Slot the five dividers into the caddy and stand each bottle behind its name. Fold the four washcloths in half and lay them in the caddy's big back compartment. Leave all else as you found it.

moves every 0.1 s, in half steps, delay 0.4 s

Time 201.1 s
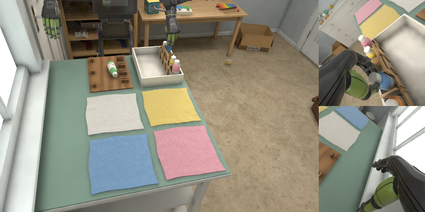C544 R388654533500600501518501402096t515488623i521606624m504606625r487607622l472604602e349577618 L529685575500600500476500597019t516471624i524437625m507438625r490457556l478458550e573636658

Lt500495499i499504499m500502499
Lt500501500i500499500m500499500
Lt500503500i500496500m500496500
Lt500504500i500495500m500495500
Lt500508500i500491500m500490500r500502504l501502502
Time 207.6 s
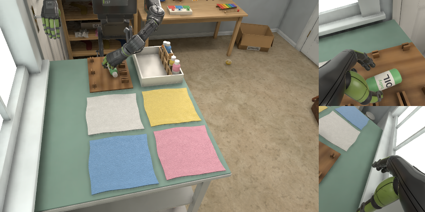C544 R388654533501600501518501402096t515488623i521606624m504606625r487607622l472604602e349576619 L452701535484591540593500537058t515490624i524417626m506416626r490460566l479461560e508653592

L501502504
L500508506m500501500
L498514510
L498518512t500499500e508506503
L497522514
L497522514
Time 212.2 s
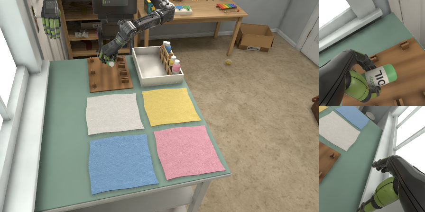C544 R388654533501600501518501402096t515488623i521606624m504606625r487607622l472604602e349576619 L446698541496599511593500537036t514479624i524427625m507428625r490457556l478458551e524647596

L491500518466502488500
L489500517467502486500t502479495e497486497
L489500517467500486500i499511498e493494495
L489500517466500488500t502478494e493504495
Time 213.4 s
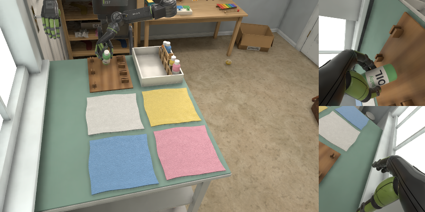C544 R388654533501600501518501402096t515488623i521606624m504606625r487607622l472604602e349577619 L440698548524577441593500537036t515478624i524427625m507428625r490457556l478458551e525642596

L493506512474500490500
L497506509481500493500
L500508506487500495500
L501506504
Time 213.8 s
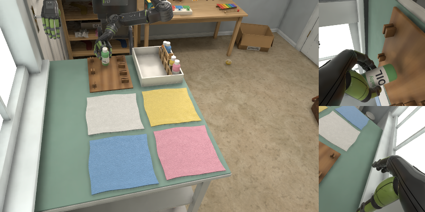C544 R388654533501600501518501402096t515488623i521606624m504606625r487607622l472604602e349576618 L439699550530557424593500537036t515478624i524427625m507428625r490457556l478458551e520647594

Lt501480495m499510497
L501500503
hold
hold
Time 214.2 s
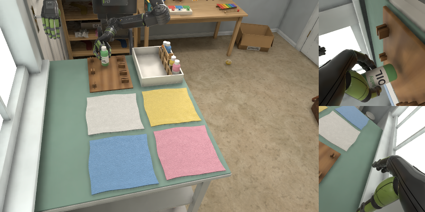C544 R388654533501600501518501402096t515488623i521606624m504606625r487607622l472604602e349576618 L438700552533543416593501536036t515478624i524427625m507428625r490457556l478458551e516652594

hold
L502498501
L502500501
L501504503
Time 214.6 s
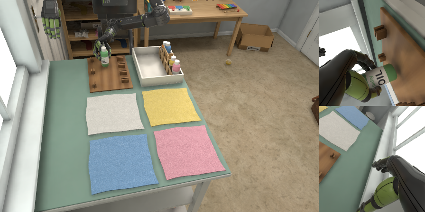C544 R388654533501600501518501402096t515488623i521606624m504606625r487607622l472604602e349576618 L437701552533543416593501536036t515478624i524427625m506428625r490457556l478458551e516653594

L501506503
L501506503
L501504503
L501506503e494500498
L502506501
L502504501
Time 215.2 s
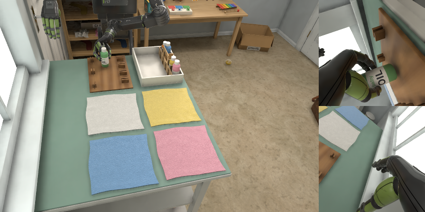C544 R388654533501600501518501402096t515488623i521606624m504606625r487607622l472604602e349576618 L437702552533543416593501537036t515478624i524427625m506428625r490457556l478458551e516654594

hold
hold
hold
Lt501490498i500505499m500505499
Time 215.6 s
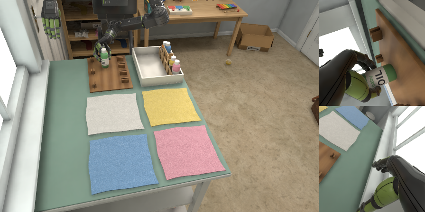C544 R388654533501600501518501402096t515488623i521606624m504606625r487607622l472604602e349577618 L437704552533543416593501536036t514478624i524427625m506428625r490457556l478458551e515654594

Lt501500500i500500501m500501500
Lt500502500i500498500m500498500
Lt500503500i500496500m500496500
hold
L501500503i500498500
Lt501506500i500495500m500494500r500501502l500501501
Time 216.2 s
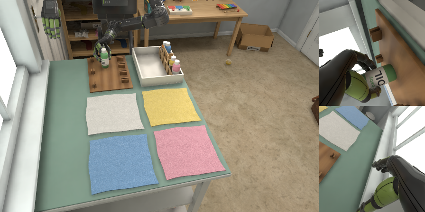C544 R388654533501600501518501402096t515488623i521606624m504606625r487607622l472604602e349577618 L437704552533543416593501536039t514480624i524426626m506427626r490457556l478458551e515654594

L501496504m500495500r500502507l501502505
L500494506t501507500i500494500m500494500r500502506l500501504
L498494510i500497500r500501503l500501503
L497492514t500505500i500496500m500496500r500500505l500500502
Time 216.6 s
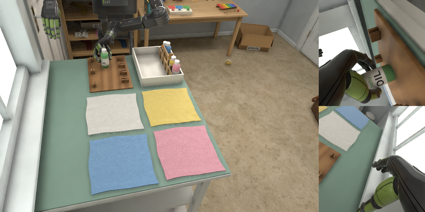C544 R388654533501600501518501402096t515488623i521606624m504606625r487607622l472604602e349576618 L437705552533543416593501537044t514482624i524423626m506423626r490457556l478458551e515654594

L496490518t500503500
L493488519t500504500i500496500m500496500r500500504l501500502
L492490521
L495486519502500501500l500500502
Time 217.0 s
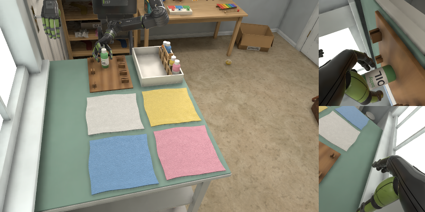C544 R388654533501600501518501402096t515488623i521606624m504606625r487607622l472604602e349576618 L437704553533543416593501537059t515490624i524416626m506416626r490460562l478460555e515654594

L496480516506500502500l500500502
L498470510511498504500e501476496
L500464506519498507500e514466497
L501460504523500508500
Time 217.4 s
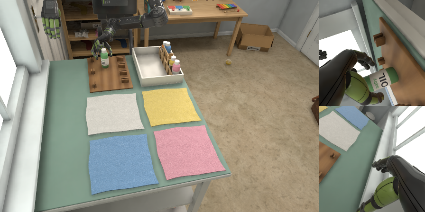C544 R388654533501600501518501402096t515488623i521606624m504606625r487607622l472604602e349576618 L435702557533543416593500536066t515493624i524413626m506413626r490460566l479460557e513655593

L502458505522500510500
L502458505520500509500
L501458504521500508500
L501460503523500508500t500499500i500501500m500501500
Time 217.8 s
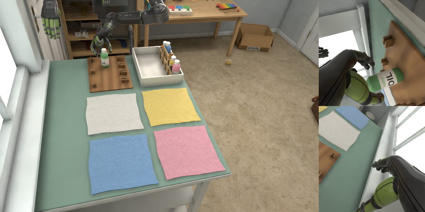C544 R388654533501600501518501402096t515488623i521606624m504606625r487607622l472604602e349577618 L435695559531555422593500537066t515494624i524413626m506412626r490460566l478460559e516648593

L503466499526500512500
L505470493527500512500t500497500
L507476492529500513500t501491500i499503500m500504499r500500498l501500499e523476506
L508478490531500514500t500497500i500501500m500502500r500501500l501501500
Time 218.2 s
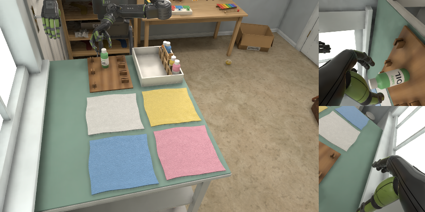C544 R388654533501600501518501402096t515488623i521606624m504606625r487607622l472604602e349577618 L435688560527567431593500537066t515494624i524413626m506413626r490460566l478460559e519644593

L507478488533498514500t500491500i500505500m500505500r500500498l500500499
L507482488533498514500t500499500i500501500m500501500r500500501l500500501
L509480488531500514500t500502500i500502500l500500501
L509480488531500514500t500503500i500501500m500501500
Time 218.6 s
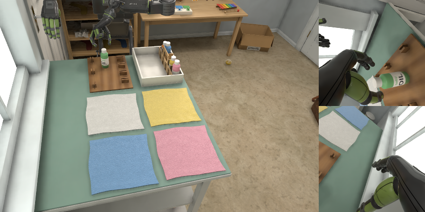C544 R388654533501600501518501402096t515488623i521606624m504606625r487607622l472604602e349576618 L435683559521582446593500536059t515489624i524415626m506415625r490460565l479460559e523639595

L509480488531500514500
L509482488532500512500t500497500
L507482488532500512500t500492500i500503500m500503500r500500498l500500499
L506486489529500513500t500497500i500501500m500502500r500500499l501500500
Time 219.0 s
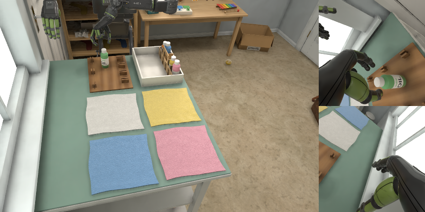C544 R388654533501600501518501402096t515488623i521606624m504606625r487607622l472604602e349576618 L436680556512594468593500537055t515487624i524417626m506417625r490460566l479461559e526637596

L506494489522500510500t500489499i500506499m500506499r500500498l500500499
L505502491513500505500t500499500i500501500m500501500r500500501l500500501
L505510491506500502500t500492499i500504499m500504499r500500499l500500499
L505514493t500504500i500502500m501501500r500500501l500500501
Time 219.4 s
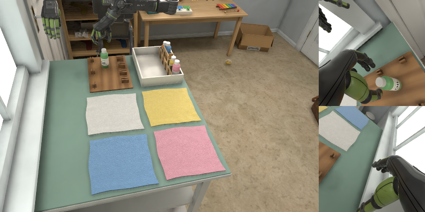C544 R388654533501600501518501402096t515488623i521606624m504606625r487607622l472604602e349576618 L437676554502600494593500537048t515483624i524420626m506420625r490460565l479461559e526638596

L504510495i500502500r500500501
L503506497m500500501
hold
hold
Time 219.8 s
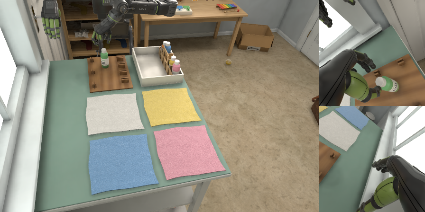C544 R388654533501600501518501402096t515488623i521606624m504606625r487607622l472604602e349576618 L438678552500600501593500537040t515478624i524423625m506423625r490460565l479461559e525640596

hold
L503502503t500499500i500501500m500501500
L503510503i500501500
L503518503t500495500i500502500m500503499r500500499l500500499
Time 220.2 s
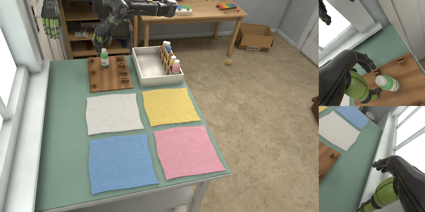C544 R388654533501600501518501402096t515488623i521606624m504606625r487607622l472604602e349576618 L438679551500600500593500537044t515482624i524424625m506424625r490460566l478461560e525641596

L501522503t500500501i500499500m500501500r500499500l501500500
L501524503t500496500i500502500m500502500r500500499l500500499
L501524503t500501500i500501500m500500501r500500501l501500500e500508500
L502522501
L504514501
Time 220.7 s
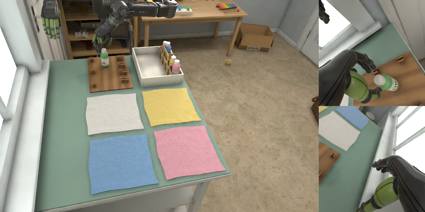C544 R388654533501600501518501402096t515488623i521606624m504606625r487607622l472604602e349576618 L438682551500600500593500537041t515481624i524425625m506425625r490460566l478461560e525643596

L501504503m500500499
L501500503
hold
Lt500494500i500506500m500506500
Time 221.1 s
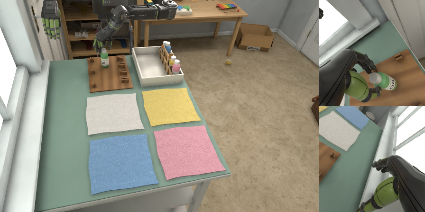C544 R388654533500600501518501402096t515488623i521606624m504606625r487607622l472604602e349576619 L438687551500600501593500537039t515480624i524426625m506426626r490460566l479461559e526645596

Lt500488500i500512500m500511500
Li500512500m500511500
Lt500499500i500501500m500501500
Lt501493498i499503499m500502499r500500498l500500499
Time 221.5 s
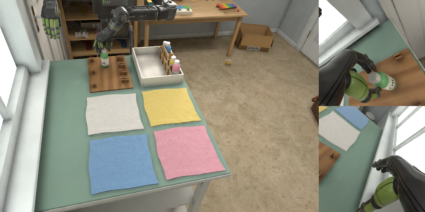C544 R388654533501600501518501402096t515488623i521606624m504606625r487607622l472604602e349576619 L438688551500600500593500537039t515480624i524426625m506426625r490460566l479461559e526645596

Lt502484495i499506497m500506497r500500497l500500497
Lt502480493i499510497m500510496
Lt501482494r500500497
Li498510497m500510496r500500497l501500498
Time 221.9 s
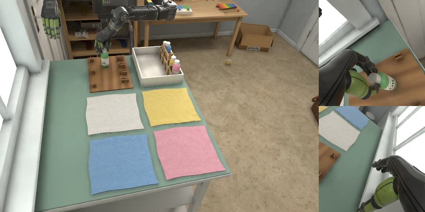C544 R388654533501600501518501402096t515488623i521606624m504606625r487607622l472604602e349576619 L438688551500600500593500537023t515473625i524435626m506434625r490460566l479461559e526645596

Ll501499498
Lr500500497l501499498
Lr500500497l500500498
hold
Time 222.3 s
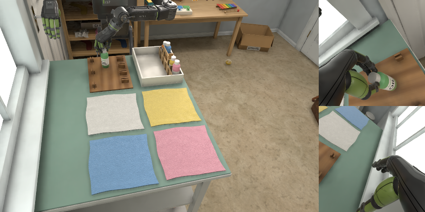C544 R388654533501600501518501402096t515488623i521606624m504606625r487607622l472604602e349576618 L438688551500600500593500537019t515469623i524436625m506435625r490460563l479461556e526646596

Lt502482494r500499497l500500498
L501496503
L501492503
L501486503r499499499l500499499
L499480502
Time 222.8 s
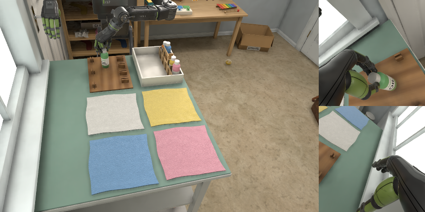C544 R388654533501600501518501402096t515488623i521606624m504606625r487607622l472604602e349576619 L438688551500600500593500537019t515470623i524436625m507435625r491460559l479460553e526646596

L499474502
L499468502r500498499l500499499
L501460503
L503454503
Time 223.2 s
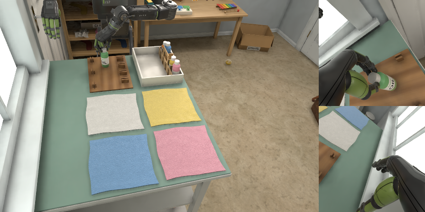C544 R388654533501600501518501402096t515488623i521606624m504606625r487607622l472604602e349576619 L438687551500600500593500537019t515470624i524436625m507435625r490459557l479460552e526645596

L505450504
L509448503
L518448504
L528448506e516472508
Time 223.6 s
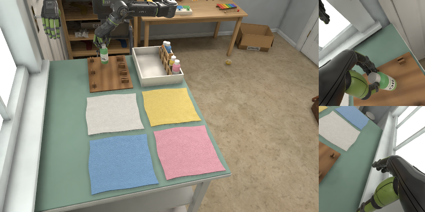C544 R388654533501600501518501402096t515488623i521606624m504606625r487607622l472604602e349576619 L438680551500600500593500537019t515470624i524436625m507435625r490457556l478458551e525642596

L535454509500496500500e525472513
L540460508500492500500
L544470508502486501500
L549476507501478503500
